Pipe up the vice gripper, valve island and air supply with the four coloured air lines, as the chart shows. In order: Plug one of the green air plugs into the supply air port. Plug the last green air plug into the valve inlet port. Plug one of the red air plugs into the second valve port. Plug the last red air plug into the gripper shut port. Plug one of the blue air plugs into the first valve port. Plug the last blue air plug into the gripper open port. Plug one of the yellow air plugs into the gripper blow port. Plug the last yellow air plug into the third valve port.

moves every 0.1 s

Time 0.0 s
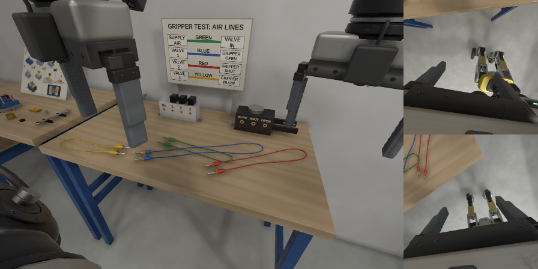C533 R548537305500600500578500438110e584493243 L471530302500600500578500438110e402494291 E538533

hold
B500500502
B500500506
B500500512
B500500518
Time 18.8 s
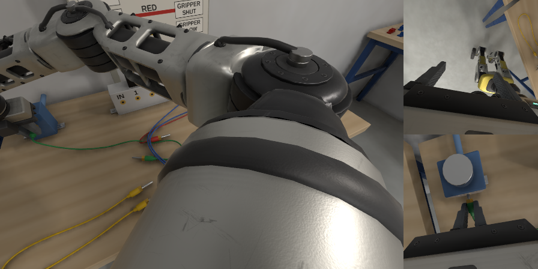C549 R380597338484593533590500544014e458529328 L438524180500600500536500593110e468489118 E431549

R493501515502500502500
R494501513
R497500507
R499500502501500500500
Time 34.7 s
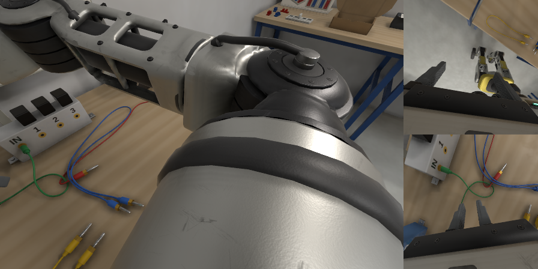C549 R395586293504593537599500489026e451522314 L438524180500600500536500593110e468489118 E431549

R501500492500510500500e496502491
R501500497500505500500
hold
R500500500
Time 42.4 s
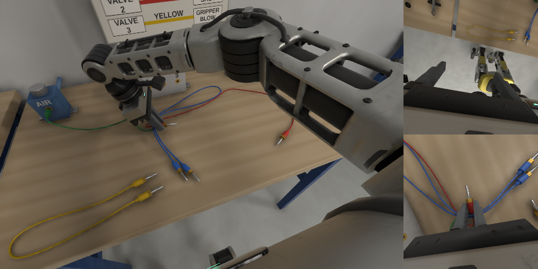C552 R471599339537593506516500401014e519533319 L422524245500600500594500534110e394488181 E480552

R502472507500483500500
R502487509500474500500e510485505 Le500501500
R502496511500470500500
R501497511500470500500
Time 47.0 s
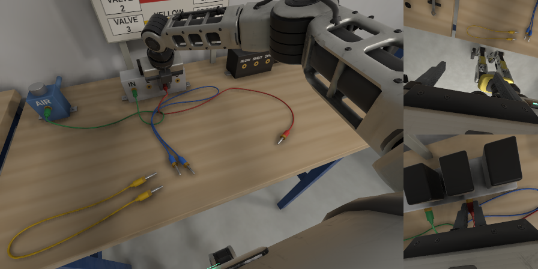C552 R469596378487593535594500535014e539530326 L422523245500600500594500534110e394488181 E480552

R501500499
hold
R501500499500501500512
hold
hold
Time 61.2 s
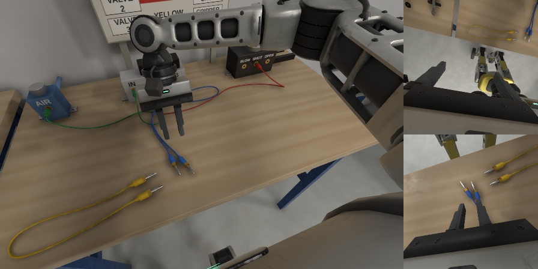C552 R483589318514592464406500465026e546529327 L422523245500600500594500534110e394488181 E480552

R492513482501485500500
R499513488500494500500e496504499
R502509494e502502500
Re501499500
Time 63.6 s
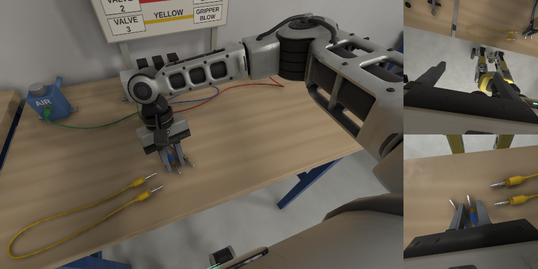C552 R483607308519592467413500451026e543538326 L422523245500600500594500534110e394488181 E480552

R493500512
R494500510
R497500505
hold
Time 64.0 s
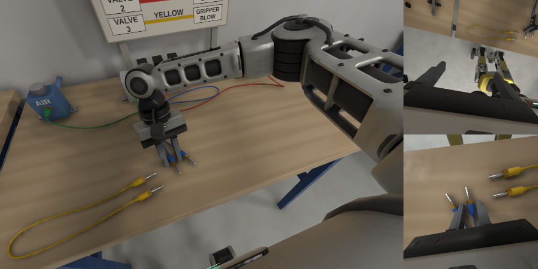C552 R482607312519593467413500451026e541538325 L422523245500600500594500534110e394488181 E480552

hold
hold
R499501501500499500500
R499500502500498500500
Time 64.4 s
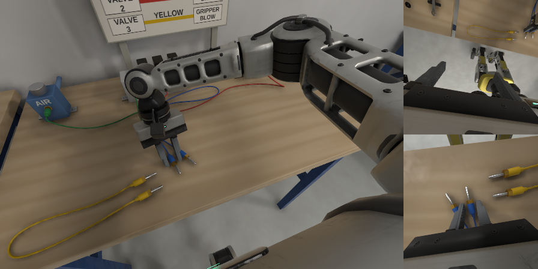C552 R481607312519593467413500450026e541538326 L422523245500600500594500534110e394488181 E480552

R498500502500498500500
R498500502501498500500
hold
R500500500500499500500
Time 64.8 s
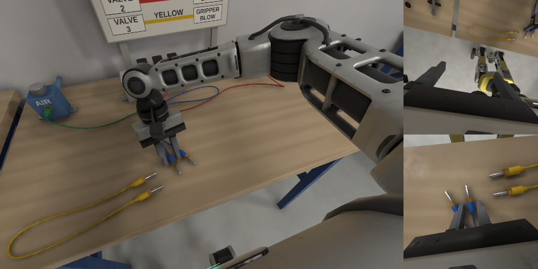C552 R481607312520593468415500448026e540538325 L422523245500600500594500534110e394488181 E480552

R500501500500500500474
R500501500500500500500
hold
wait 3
R500493500
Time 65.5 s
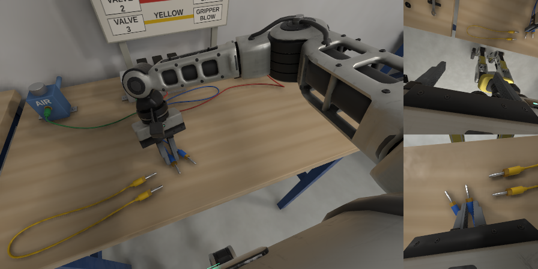C552 R481607312520593468415500448014e540538325 L422523245500600500594500534110e394488181 E480552

R500484500500501500500
R498470502500505500500e506483502
R497463503500511500500e506478503
R495472506500520500500
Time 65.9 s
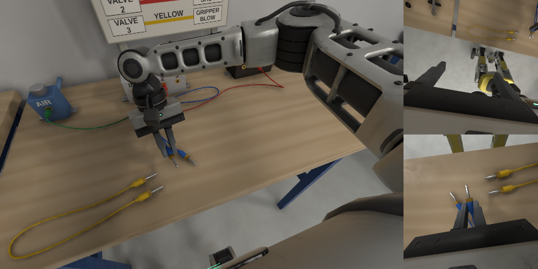C551 R480596313517593467411500455014e542532326 L422523245500600500594500534110e394488181 E480551

R493489508499528500500
R491496511499531500500
R491500511500532500500
R491499511500532500500e513498500
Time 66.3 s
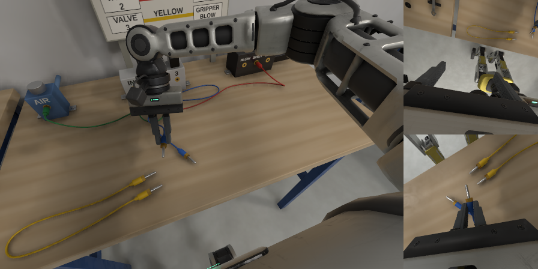C552 R477592317502593463400500497014e546530327 L422522245500600500594500534110e395487181 E480552

R491500511500532500500e514497500
R491500512500532500500e514497500
R492501512500532500500e512498501
R492498513500532500500
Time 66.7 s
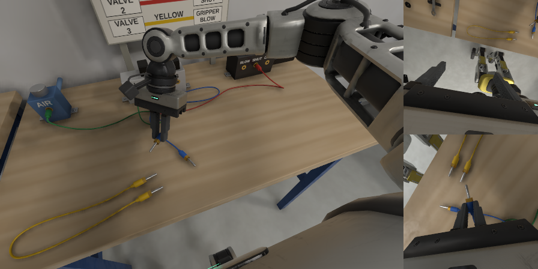C551 R473593322484593466410500543014e552531327 L422523245500600500594500534110e394488181 E480551

R491498513500531500500
R491498513501531500500
R492500513501532500500
R493499514500532501500
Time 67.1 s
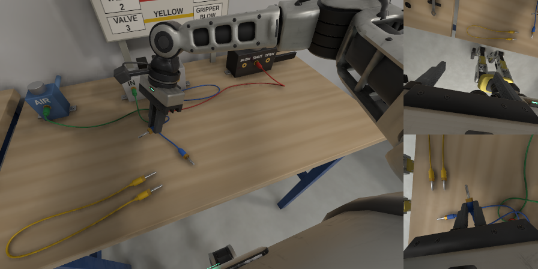C552 R469591328471593477439500579014e555528327 L422522245500600500594500534110e395487181 E480552

R493499514500532501500e505492500
R493499514500532500500e500489500
R493499514500532500500e498489500
R494500514500532500500
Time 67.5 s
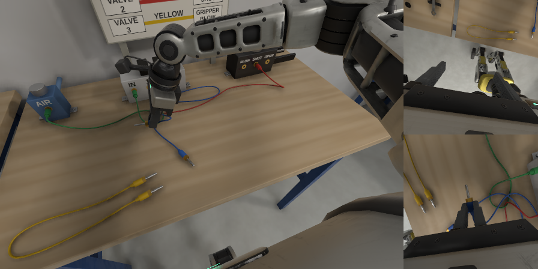C551 R467592334463593493481500598014e557526327 L422524245500600500594500534110e394488181 E480552

R494499514500532500500
R495499514500532500500
R495499514500533500500
R495498514500533500500e486489499
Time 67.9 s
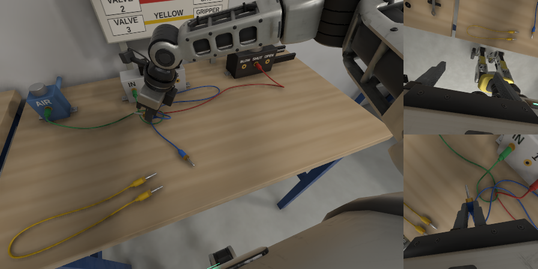C552 R464592340464593511528500596014e553523327 L422523245500600500594500534110e394488181 E480552

R495499514500532500500
R496499514500532500500
R496499514500533500500
R496499514500533500500
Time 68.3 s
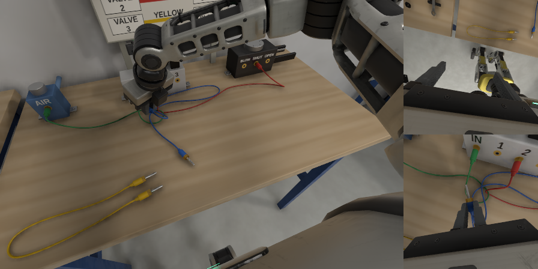C552 R462591346473593526569500572014e546519326 L422523245500600500594500534110e395487181 E480552

R496500514500531501500e478496497
R494504519500528501500
R492508524500523500500
R493510522500514500500
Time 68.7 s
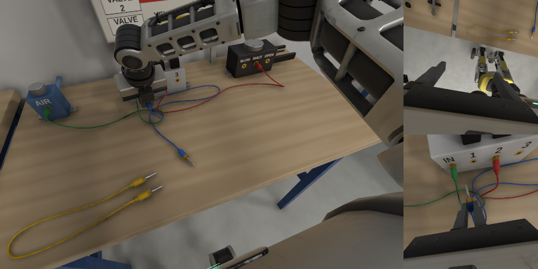C552 R460593354486593535592500539014e536520325 L422523245500600500594500534110e395487181 E480552

R494508517
R497504509
hold
R500500500500500500500
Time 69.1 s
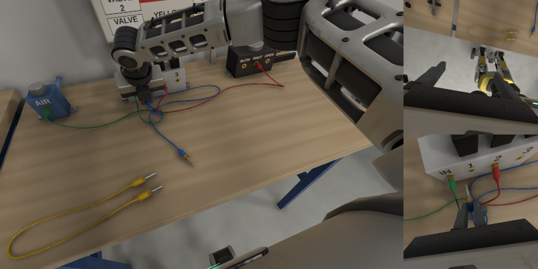C552 R458595358487593535594500534014e533523324 L422523245500600500594500534110e395487181 E480552

R500500500
hold
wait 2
R503501504
R505502509
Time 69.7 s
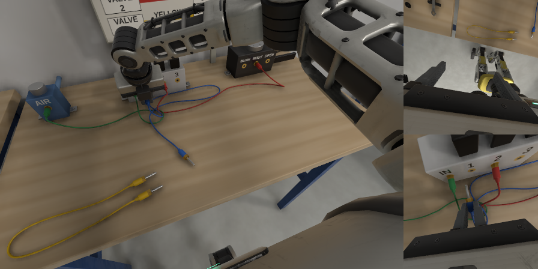C552 R459595359487593535594500534014e533523324 L422523245500600500594500534110e395487181 E480552

R507503515
R506503518
R502502516
R499501512
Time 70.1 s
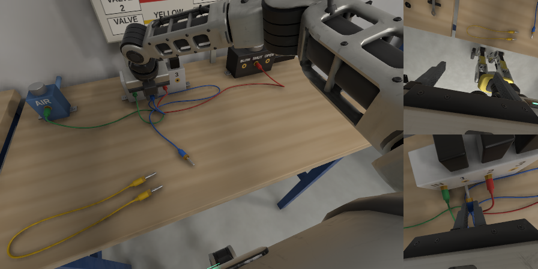C552 R461596366487593535594500534014e534525325 L422523245500600500594500534110e394487181 E480552

R497501509
R497500507
hold
R500500502
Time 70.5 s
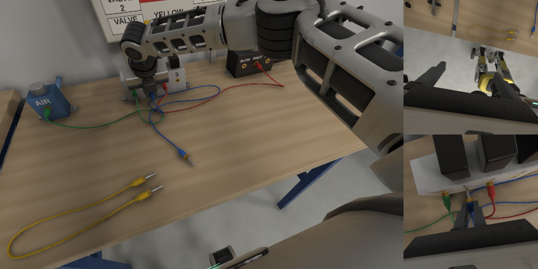C552 R460596368487593535594500534014e532527324 L422523245500600500594500534110e395487181 E480552

hold
hold
R498500505
R497500510
R496500513
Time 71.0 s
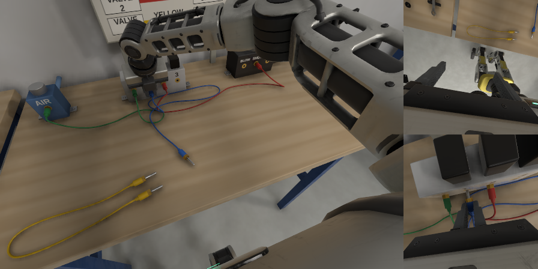C551 R459596370487593535594500534014e530527324 L422523245500600500594500534110e394487181 E480552

R495501515502500500500
R495501515
R495501517
R496501515
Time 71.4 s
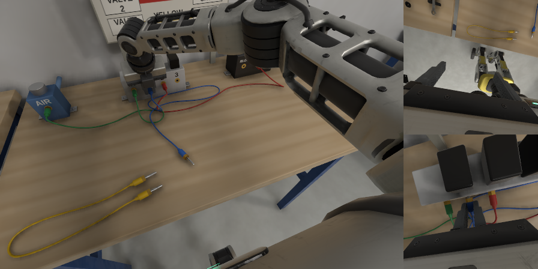C551 R458596374488593534594500534014e527529323 L422523245500600500594500534110e394488181 E480552

R498501510
R500500504e502495502
R502500500502500501500
R502500499
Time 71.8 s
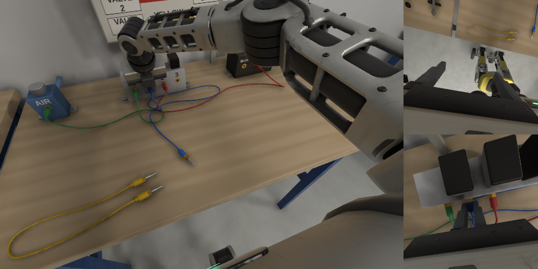C552 R458596374487593535594500535014e527528323 L422523245500600500594500534110e395487181 E480552

hold
hold
R501500499500501500512
hold
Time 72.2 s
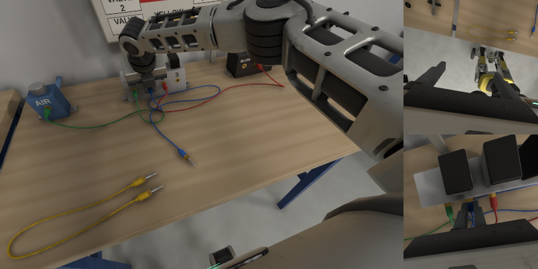C552 R458596374487593535594500534015e528528323 L422523245500600500594500534110e395487181 E480552

hold
hold
R500499500
R501493497
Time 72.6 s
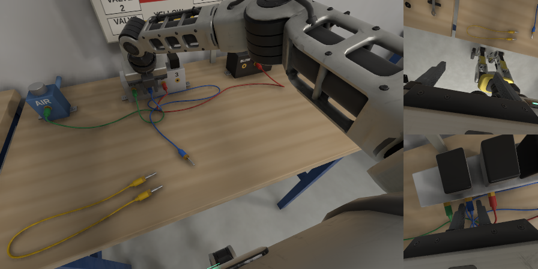C552 R458596373487593535594500534026e528528323 L422523245500600500594500534110e395487181 E480552

R503487492500499500500
R507480481500497500500
R510477471500492500500
R509483473501483500500
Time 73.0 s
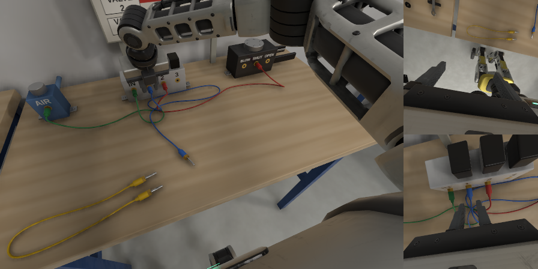C552 R461588364484592535591500542026e536522325 L422523245500600500594500534110e394488181 E480552

R507493479501474500500e528491504
R505499484501469501500e528496503
R504501485501468501500
R504501486501468501500
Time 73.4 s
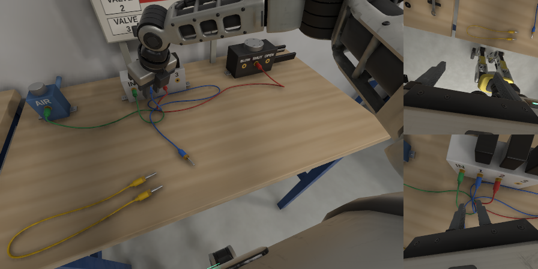C552 R463587357469591526564500577026e547520326 L422523245500600500594500534110e394488181 E480552

R504500486500468501500
R504500485500469501500
R505501485501469502500
R505501485501468502500e514510500
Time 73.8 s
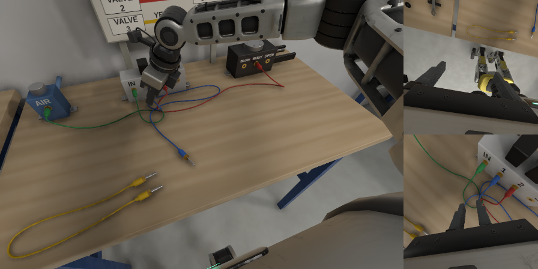C552 R465587351458590510523500597026e556524327 L422523245500600500594500534110e395488181 E480552

R506500485500468502500e509508500
R506500484500468501500
R507501484500468501500
R506500485499468502500
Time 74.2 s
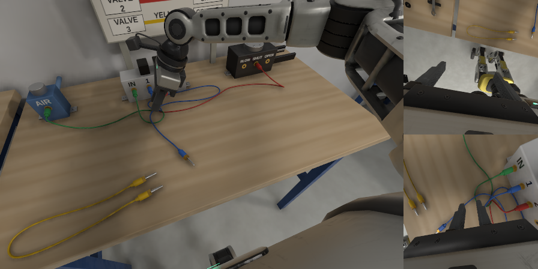C552 R468587344457590489476500597026e559528327 L422523245500600500594500534110e394488181 E480552

R507500485499468502500
R508500484500468502500
R508501484499468501500e492505500
R508501485499468501500e487503501
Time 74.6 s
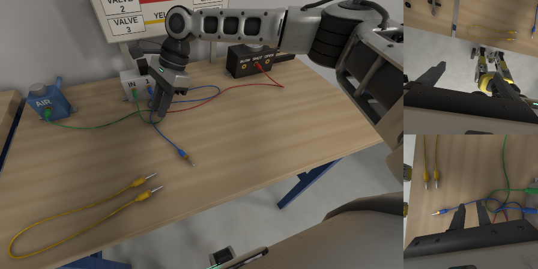C552 R471588338465588469435500576026e557533327 L422523245500600500594500534110e394488181 E480552

R508500485499469501500e486504501
R509500485499469501500e488502500
R510500486499468501500
R510500486498468501500
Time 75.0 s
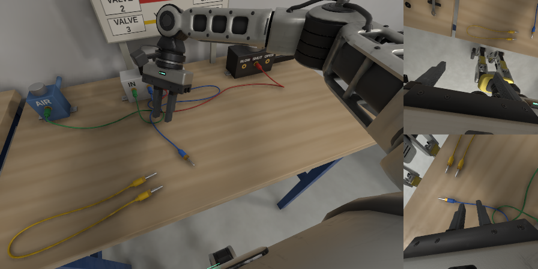C552 R475587332481587455408500538026e552533327 L422523245500600500594500534110e394488181 E480552

R510500486498468500500
R510500487498469500500
R510500487499469500500e482499499
R511501488499468500500e482497499
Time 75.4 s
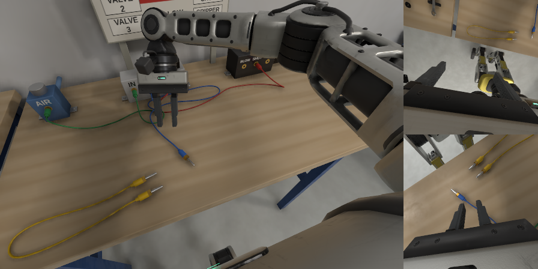C552 R479587326504586449400500493026e545534326 L422523245500600500594500534110e394488181 E480552

R511500489498468500500e484496498
R511500489498469499500
R510500489499469499500
R511506488499471499500e490497498
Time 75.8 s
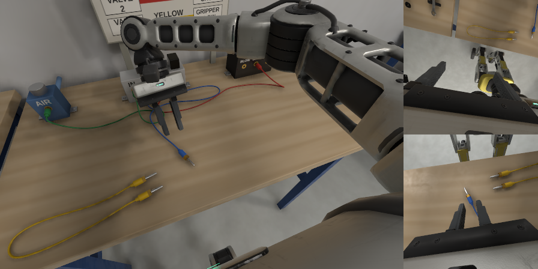C552 R484588321527585454414500449026e538533325 L422523245500600500594500534110e394488181 E480552

R512510488499476499500e495493499
R510512490499485499500e498497500
R508512492e502501500
R504508496500499500500
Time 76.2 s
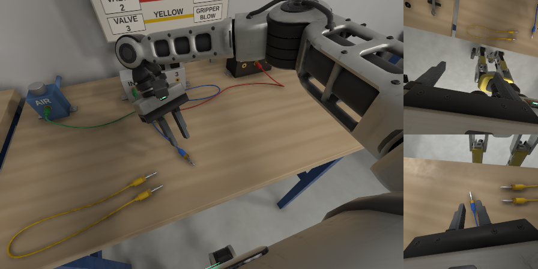C552 R488593317537584459425500434026e537533325 L422524245500600500594500534110e395489181 E480552

R501503499
hold
hold
hold
R500506500
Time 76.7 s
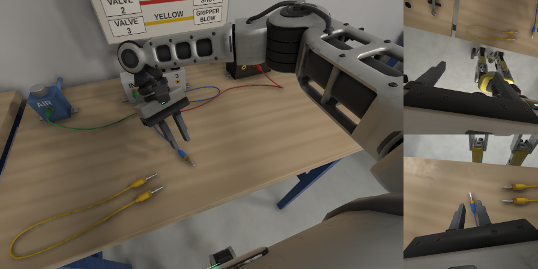C552 R488594317536584459425500434026e537533325 L422524245500600500594500534110e394488181 E480552

R500514500
R500525499
R500530499
R500526500
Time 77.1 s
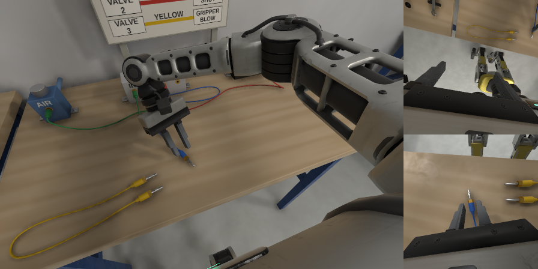C552 R488603317536584459425500434026e536539325 L422524245500600500594500534110e394488181 E480552

R500517500
R500508500
hold
hold
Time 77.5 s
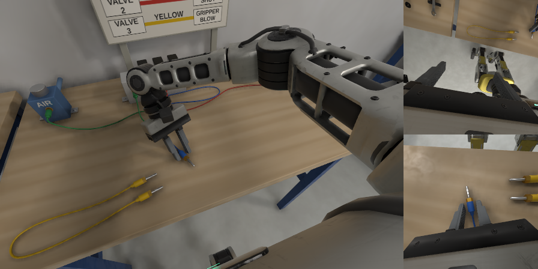C552 R488608317536584459425500434026e536541324 L422524245500600500594500534110e394488181 E480552

R500500500500500500474
hold
hold
hold
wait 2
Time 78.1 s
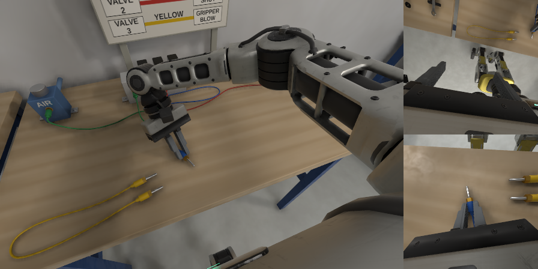C552 R488608317536584459425500434013e536541324 L422524245500600500594500534110e394488181 E480552

R500493500
R501484501
R503471503500504500500e509482505
R507464506500510500500
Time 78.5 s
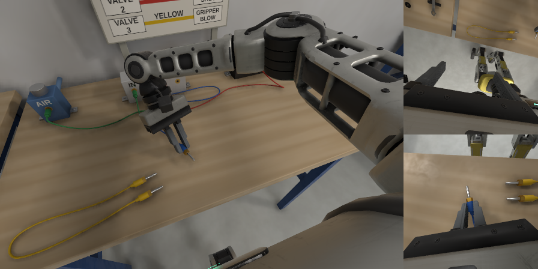C552 R489598318535584458422501437013e538536325 L422523245500600500594500534110e394487181 E480552

R514472511500520500500
R521487516499528500500
R524498519499531500500
R523500520500531500500e542499499
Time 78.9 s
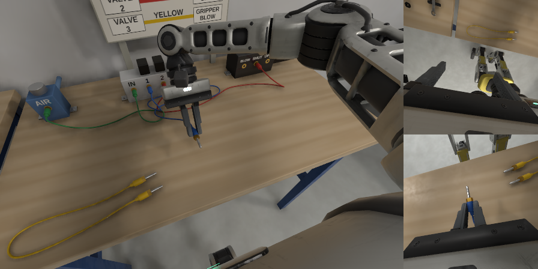C552 R497593325515584448404500472013e553533327 L422523245500600500594500534110e394488181 E480552

R522499520500531500500e540498497
R523499521500531500500e539499495
R523500521500532500500e539499493
R523499522500532500500e539499490
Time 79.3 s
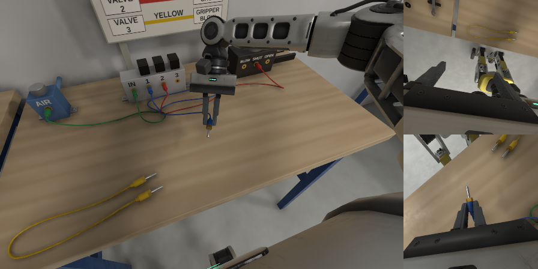C552 R507592333490584447402500519013e570532325 L422523245500600500594500534110e394487181 E480552

R523499522500531500500e537500488
R523499522500531500500e536498486
R523500523500531500500e534498485
R523499524500531500500e530499485
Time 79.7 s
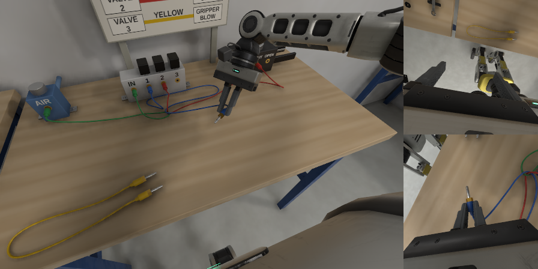C552 R517591343467584457420500561013e585532319 L422523245500600500594500534110e394487181 E480552

R523499524500531500500e528499484
R524499524500532500500e528496483
R525500524500532500500
R525499525500531500500
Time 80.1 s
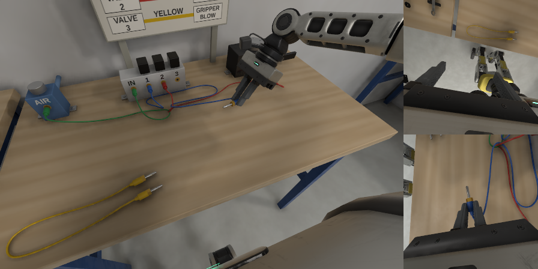C552 R527591353451584476457500590013e597531312 L422522245500600500594500534110e395487181 E480552

R526498526501531500500
R526500525501531500500
R526499525500531500500
R527499526500531500500
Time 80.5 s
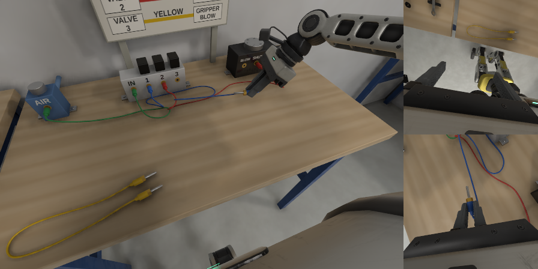C552 R538590364445584501501500600013e605530304 L422522245500600500594500534110e395487181 E480552

R528499526500532500500e513495486
R528499525500532500500e511494488
R528499525500531500500
R529500525500531499500
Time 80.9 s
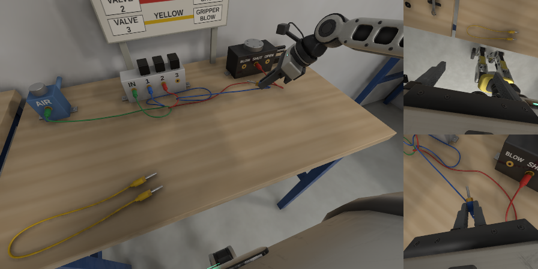C552 R550591375451584525546500589013e610530299 L422523245500600500594500534110e394488181 E480552

R530500525500532499500
R530499524500532500500
R530499524500532500500
R530500525500531500500
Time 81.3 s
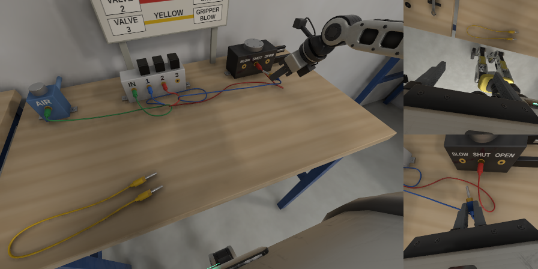C552 R563591386468584544581500558013e611529297 L422523245500600500594500534110e394488181 E480552

R524504529500527500500
R516508532500522500500
R506510527500514499500
R499508518e486498516
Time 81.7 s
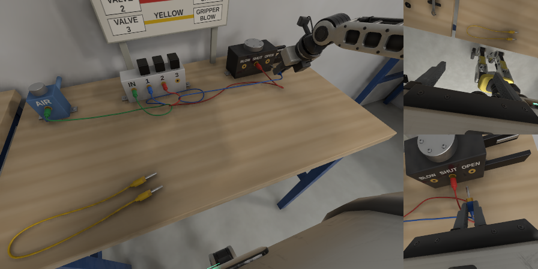C552 R569594397481584551594500534013e606530303 L422523245500600500594500534110e394488181 E480552

R498505509e492498507
hold
hold
hold
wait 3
